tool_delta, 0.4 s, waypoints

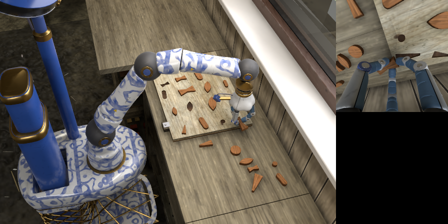R 262 1081 922, 2 100 1, 53 -2 85, 18, tips 0 -16 147, 15 10 146, -15 9 147. Base. Camera 1943, 0 75 66, 100 0 0

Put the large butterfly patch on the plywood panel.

R642538498500501466485t500506498i497498498m507493496 B500500500
